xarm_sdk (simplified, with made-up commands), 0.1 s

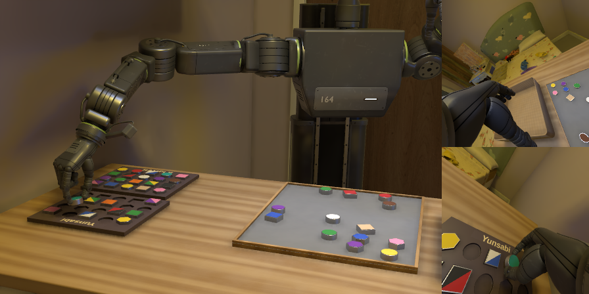R 498 -656 49, -1 0 -100, 75 -66 -1, 13, tips 12 22 104, 13 57 105, 6 37 55, -8 34 50, -18 34 46. L 510 55 373, 0 0 -100, -100 0 0, 81, tips 13 10 103, 18 -89 104, 3 -90 105, -11 -90 102, -24 -88 86. Base. Camera 1631 -426 415, -97 5 -23, 5 100 1
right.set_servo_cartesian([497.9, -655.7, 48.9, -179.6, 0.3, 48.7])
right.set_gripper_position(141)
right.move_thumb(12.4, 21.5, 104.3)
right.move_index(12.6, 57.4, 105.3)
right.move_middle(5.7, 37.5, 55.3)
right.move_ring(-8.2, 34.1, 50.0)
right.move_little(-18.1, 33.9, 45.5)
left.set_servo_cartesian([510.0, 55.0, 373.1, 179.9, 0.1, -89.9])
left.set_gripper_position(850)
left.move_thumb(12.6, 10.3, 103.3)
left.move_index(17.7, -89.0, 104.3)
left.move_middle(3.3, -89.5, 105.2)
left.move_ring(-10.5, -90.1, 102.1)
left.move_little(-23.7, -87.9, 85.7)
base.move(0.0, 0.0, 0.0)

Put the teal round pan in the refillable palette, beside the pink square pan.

right.set_servo_cartesian([497.4, -670.9, 39.4, -180.2, 0.3, 46.7])
right.set_gripper_position(0)
right.move_thumb(12.7, 28.2, 102.9)
right.move_index(13.7, 50.5, 103.5)
right.move_ring(-8.3, 34.3, 49.7)
right.move_little(-17.8, 33.9, 45.5)
left.set_servo_cartesian([509.9, 55.2, 373.1, 179.9, 0.1, -89.9])
